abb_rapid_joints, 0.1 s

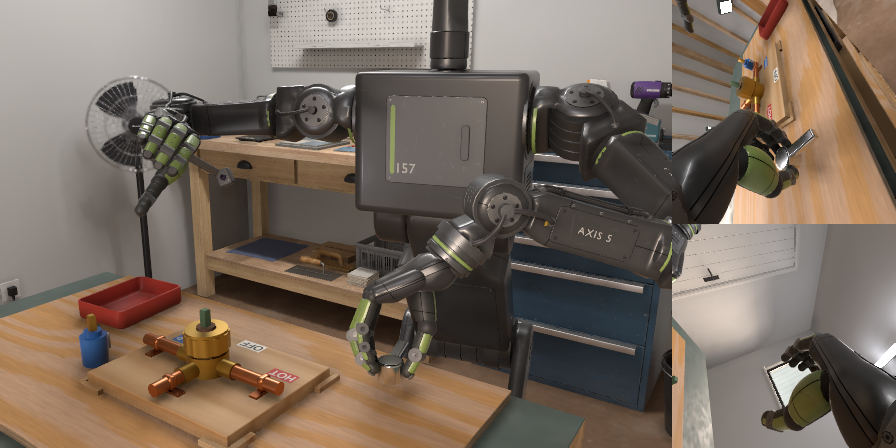R joints 12 87 -15 128 -38 -5 89, 489 -247 250, 86 19 -47, 21 70 68, 72, tips 15 3 125, 21 91 125, 4 90 125, -12 91 122, -27 92 108. L joints 57 38 -61 115 65 -65 -24, 453 50 52, 33 3 -94, -10 100 0, 25, tips 15 -28 124, 21 -69 125, 4 -67 125, -12 -63 122, -28 -65 109. Torso joints 424. Base. Camera 1094 258 405, -89 -39 -26, -40 92 -1
T_ROB_R: MoveAbsJ [12.0,86.6,-15.0,128.2,-37.6,-4.6,88.9], vmax, fine, tool0;
T_ROB_R: g_MoveTo 72.2;
T_ROB_R: Set_thumb [14.8,3.1,124.6];
T_ROB_R: Set_index [20.9,90.6,125.5];
T_ROB_R: Set_middle [4.0,89.9,125.4];
T_ROB_R: Set_ring [-12.5,91.2,121.7];
T_ROB_R: Set_little [-27.3,92.2,108.1];
T_ROB_L: MoveAbsJ [56.6,38.5,-60.9,114.8,64.5,-65.1,-24.1], vmax, fine, tool0;
T_ROB_L: g_MoveTo 24.6;
T_ROB_L: Set_thumb [15.1,-28.1,124.0];
T_ROB_L: Set_index [21.4,-68.5,125.3];
T_ROB_L: Set_middle [3.6,-66.8,124.8];
T_ROB_L: Set_ring [-12.4,-63.0,121.8];
T_ROB_L: Set_little [-27.9,-64.8,109.5];
Set_torso [423.9];
Set_base [0.0,0.0,0.0];

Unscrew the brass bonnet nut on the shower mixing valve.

T_ROB_R: MoveAbsJ [24.2,84.0,-27.5,128.1,-23.1,-13.3,76.6], vmax, fine, tool0;
T_ROB_R: g_MoveTo 72.4;
T_ROB_R: Set_thumb [14.6,3.4,124.2];
T_ROB_R: Set_index [20.9,90.4,125.5];
T_ROB_R: Set_middle [4.0,89.2,125.4];
T_ROB_R: Set_ring [-12.5,91.8,121.7];
T_ROB_R: Set_little [-27.2,92.2,108.5];
T_ROB_L: MoveAbsJ [56.8,38.5,-60.9,114.8,64.7,-65.3,-24.0], vmax, fine, tool0;
T_ROB_L: g_MoveTo 9.7;
T_ROB_L: Set_thumb [18.1,-46.1,119.0];
T_ROB_L: Set_index [19.9,-55.8,121.5];
T_ROB_L: Set_middle [4.3,-62.3,123.4];
T_ROB_L: Set_ring [-12.4,-63.1,121.8];
T_ROB_L: Set_little [-27.8,-64.7,109.5];
Set_torso [422.4];
Set_base [0.1,0.1,0.0];
